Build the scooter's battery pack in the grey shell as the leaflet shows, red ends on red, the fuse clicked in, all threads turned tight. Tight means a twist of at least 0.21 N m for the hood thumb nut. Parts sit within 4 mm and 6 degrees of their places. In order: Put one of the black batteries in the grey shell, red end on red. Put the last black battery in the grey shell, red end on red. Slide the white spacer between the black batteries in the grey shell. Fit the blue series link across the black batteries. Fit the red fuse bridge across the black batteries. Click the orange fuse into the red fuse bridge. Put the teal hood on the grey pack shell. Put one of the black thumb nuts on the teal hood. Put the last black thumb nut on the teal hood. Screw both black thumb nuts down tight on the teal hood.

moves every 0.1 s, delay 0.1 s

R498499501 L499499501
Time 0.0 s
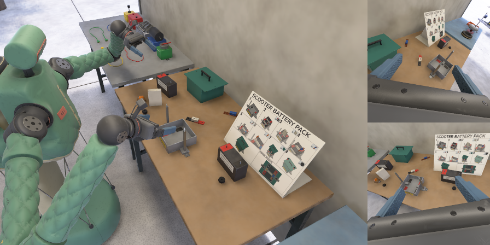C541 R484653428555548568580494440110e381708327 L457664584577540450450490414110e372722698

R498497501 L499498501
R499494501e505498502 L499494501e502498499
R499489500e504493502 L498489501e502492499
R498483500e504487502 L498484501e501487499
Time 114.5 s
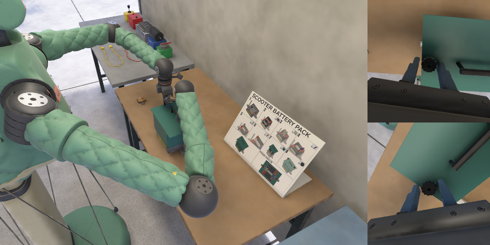C541 R504713486500600501509499600041e510663360 L480713533500600501540501408040e397653627

R498499500500443500500 L499499500500443500500e500512497
R499498500500444500500 L498499500500444500500
R499498500500444500500 L498498500500444500500
R499498500500444500500e505489506 L498499500500444500500e499514496
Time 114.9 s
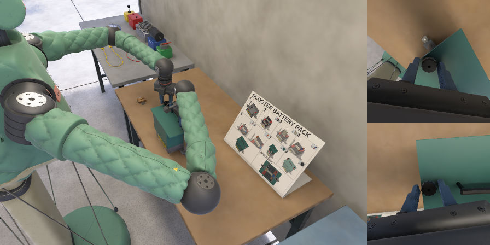C541 R504713486499600500433499574041e512659360 L480713533500600500594500466040e396658627

R498498500500443500500 L499499499500443500500
R498498500500457500479 L499499500500457500480
R499499500500482500500 L499499500500482500500
R499499500500511500500 L498499500500511500500
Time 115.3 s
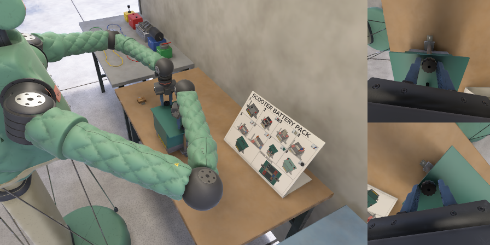C541 R504713486499600500402499518041e513654360 L480713533500600500595501530033e395663626

R498498500500536499500 L497499499500536500500e505491500
R499498500500551499500 L497499499500552500500
R499498500500556500500 L497499499500557500500
R499498500500558500500 L497499499500559500500
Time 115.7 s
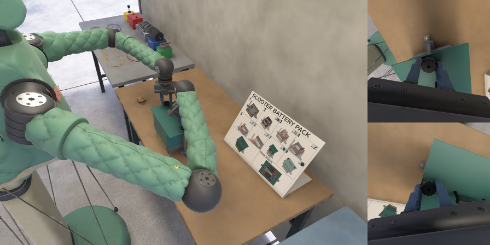C541 R504713486499600500422499563031e512657360 L480713533500600500598500482031e396660626

R499498500500557500500 L497499499500559500500e505487501
R499498500500556500500 L497499499500557500500
R499498500500557500500e499509505 L497499499500558500500
R499498500500556500500 L497499499500557500500
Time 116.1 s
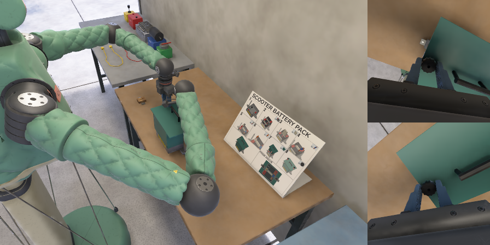C541 R504713486500600501484499599030e511661360 L480713533500600500561500421031e397655627

R499498500500557500500 L497499499500558500500e504490500
R499498500500558500500 L497499499500559500500
R499498500500557500500 L497499499500559500500
R499498499500556500500 L497499500500558500500e504489500
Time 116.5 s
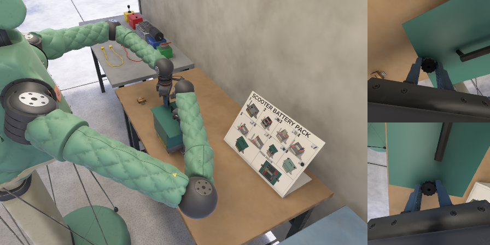C541 R504713486500600501562499579030e510665360 L480713533500600501485501401031e398650628

R499498499500556500500 L497499500500558500500
R499498499500556500500 L497499500500558500500
R499498499500558500500 L497499500500559500500
R499498499500558500500 L497499500500558500500
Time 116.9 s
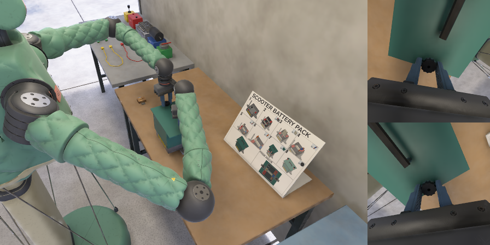C541 R504713486501600500599499510030e508671360 L480713533501600500417501444031e399646628

R499498499500557500500 L497499500500557500500e505491498
R499498499500557500500 L497499500500559500500
R499498499500557500500 L497499500500559500500
R498498499500556500500 L498499500500558500500
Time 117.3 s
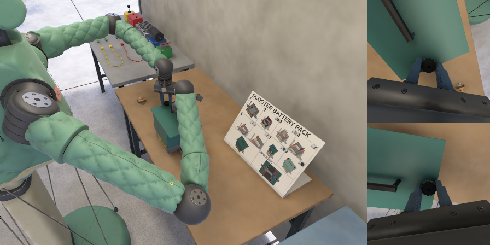C541 R504713486501600500567499425030e506677361 L480713533501600500406501534031e399642628

R498498499500556500500 L498499500500557500500e505492498
R498498499500557500500 L498499500500557500500
R498498499500556500500 L498499499500556500500
R498498499500556500500 L498499499500557500500e505494498
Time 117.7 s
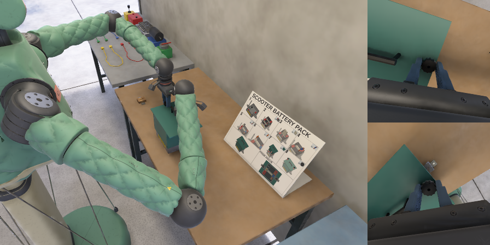C541 R504713486500600499492499400030e503684363 L480713533500600499459501591031e400638628

R498498500500557500500e493518507 L498499499500559500500
R498498500500556500500 L498499499500557500500
R498498500500556500500 L498499499500557500500
R498498500500544500500 L498499499500545500500
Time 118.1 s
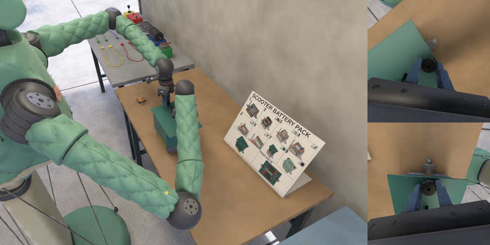C541 R504713486500600499421499438030e500691365 L480713533500600500540500592031e401634628

R498498500500523500500 L498499499500523500500
hold
hold
hold
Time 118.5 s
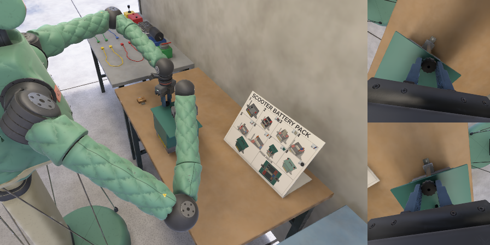C541 R504713486499600499406499465030e498696366 L480713533500600500566501575031e401633628

L499499500
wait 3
R498498500500497500510e504495501 L498499499500497500510
R498498500500491500500e509485498 L498499499500492500509
R498498500500477500500e512477496 L498499499500478500500
R499498500500464500500 L498499499500464500500
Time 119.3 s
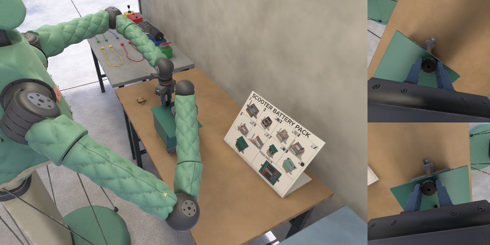C541 R504714486499600499408499460040e499693365 L480713533500600500562500579031e401634628

R500498500500454500500 L498499500500454500500
R499499500501448500500 L499499500500448500500
R499499500501445500500 L499498500500445500500
R499498500500444500500 L499499500500444500500e500510499
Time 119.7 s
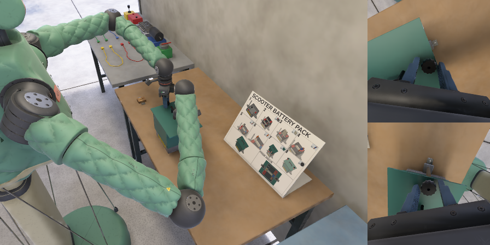C541 R504713486500600499449499414040e503684363 L480713533500600500504501600040e400637628

R499498500500443500500 L499499500500443500500
R499498500500443500500 L499498500500443500500
R499499499500444500500 L498499500500444500500e500510499
R499498500500443500500 L499499500500442500500
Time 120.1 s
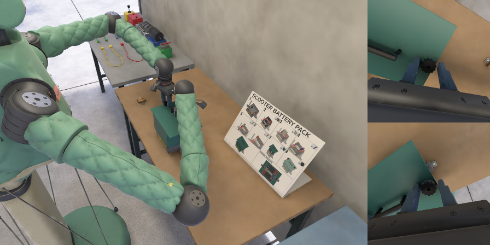C541 R504714486500600499527499404040e506678362 L480713533500600499431500572040e399640628

R498498500500444500500 L499498500500443500500
R499498501501443500500 L499498500500444500500
R499498500501444500500 L498499500501445500500e501511498
R499499500500443500500 L498499500501443500500
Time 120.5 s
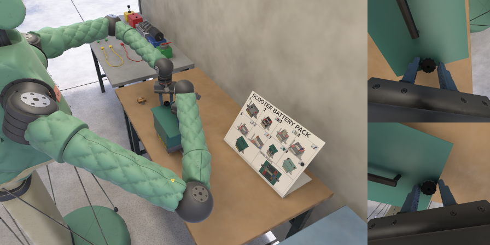C541 R504713486501600500589500455040e508672361 L480713533500600499400500497040e399644628

R499499500500444500500e506486503 L499499499500444499500
R499498500500443500500 L499499500500443499500e501511497
R498498500500443500500 L498499500500443500500
R498498500500443500500 L499498500500443500500
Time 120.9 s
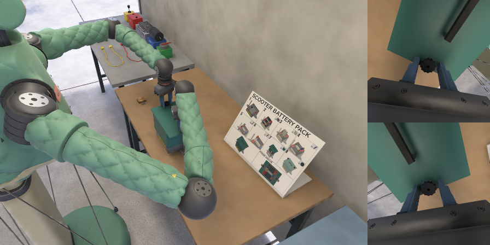C541 R504713486500600500594500534040e510666360 L480714533500600500433500425040e398648628

R499499500500443500500 L499499500500443500500
R499498500500444500500 L499499500500444500500e501511497
R498499500500444500500 L499499500500444500500
R498498500500443500500 L498499500500443500500
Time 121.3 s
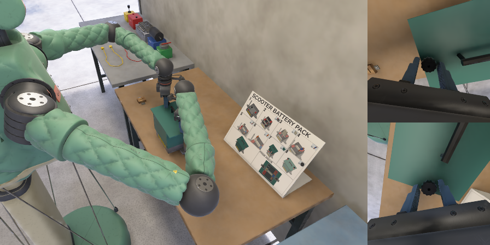C541 R504714486500600500539500592040e511661360 L480713533500600500509500400040e397653627

R498499500500443500500 L498499500500442500500
R499498500500444500500 L499498500500444500500e501512496
R499499500500443500500 L499499499500443500500
R499498500500444500500 L499499500501444500500
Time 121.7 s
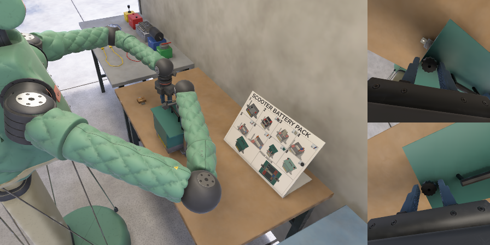C541 R504713486500600500458500591040e512657360 L480713533500600500580500440040e396658627

R499498500500444500500 L498499500500444500500
R499498500500445500500 L499498500500445500500e500513496
R499499500500457500479 L498499500500457500480
L499499500500481500500
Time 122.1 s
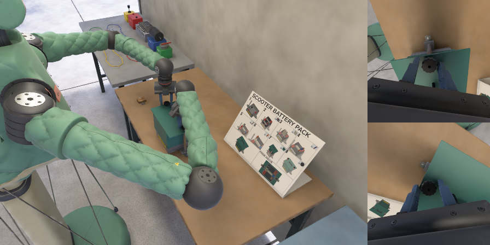C541 R504713486499600500405499532040e513653360 L480713533500600500599500516040e395664626

R498498500500510500500e501501504 L499499500500510500500
R499498500500536500500 L498499499500536500500
R499498500500552500500 L498499499500552500500
R499498500500557500500 L497499499500558500500
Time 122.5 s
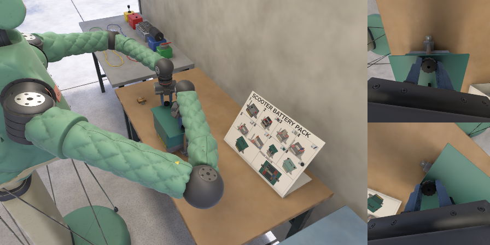C541 R504713486499600500404499529030e513653360 L480713533500600500598500521031e395663626

R499498500500557500500 L497499499500559500500e506485501
R499498500500557500500 L497499499500558500500
R499498500500557500500e499509504 L497499499500558500500
R499498500500557500500 L497499499500559500500
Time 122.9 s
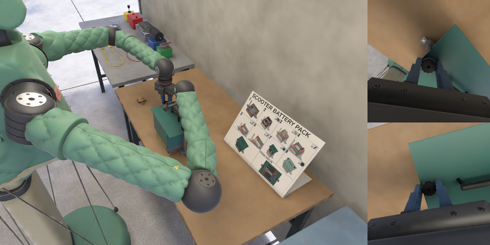C541 R504714486499600501464499593030e512658359 L480713533500600500577500436031e396657627

R499498500500557500500 L497499499500559500500
R499498500500556500500 L497499499500557500500
R499498500500558500500 L497499499500558500500e505487500
R499498499500558500500 L497499499500559500500
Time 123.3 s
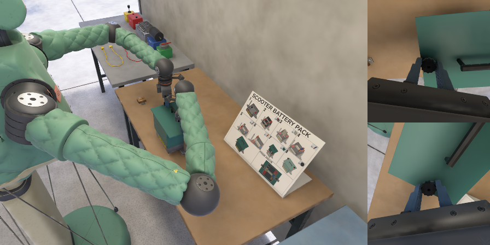C541 R504714486500600501543499590030e511661359 L481713533500600500506500400031e397653627

R499498499500556500500 L497499500500558500500
R499498499500557500500 L497499500500559500500
R499498499500556501500 L497499500500557500500
R499498499500557501500 L497499500500558500500e505489499
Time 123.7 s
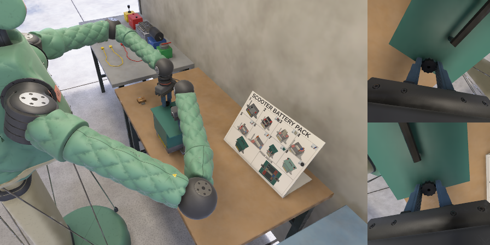C541 R504714486501600501596499529030e509667360 L481713533501600500430500429031e398648628

R499498499499556500500e498511506 L497499500500558500500
R499498499499556500500 L497499500500558500500
R499498499500557500500 L497499500500558500500
R498498499500558500500 L498499500500559500500
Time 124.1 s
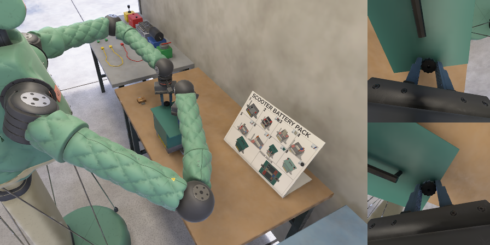C541 R504714486501600500591499460030e508671360 L480714533500600500400500492031e399643628

R498498499500557500500 L498499500500558500500
R498498499500556500500 L498499500500557500500e504493499
R498498499500556501500 L498499500500557499500
R498498499500556501500 L498499500500557499500
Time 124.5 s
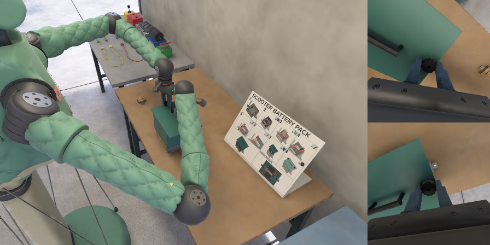C541 R504714486501600500522499402030e506678361 L480714533500600499434500575031e400640628

R498498499500557500500e495515506 L498499500500558500500e505492498
R498498500500556500500 L498499499500557500500
R498498500500556500500 L498499499500556500500
R498498500500557500500 L498499499500556500500
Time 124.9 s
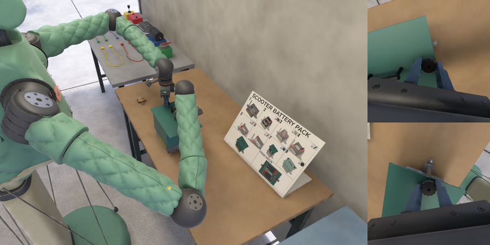C541 R504714486500600499443499417030e503684363 L480714533500600500511500599031e401636628

R498498500500544500500 L498499499500544500500e505494498
R498498500500522500500 L498499499500523500500
hold
hold
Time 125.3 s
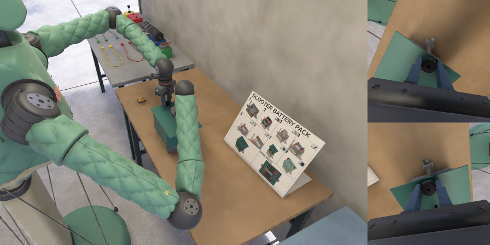C541 R504714486500600499407500464030e500691364 L480714533500600500566500575031e401633628

hold
hold
L499499500500500500500
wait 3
R498498500500497500510 L498499499500496500510
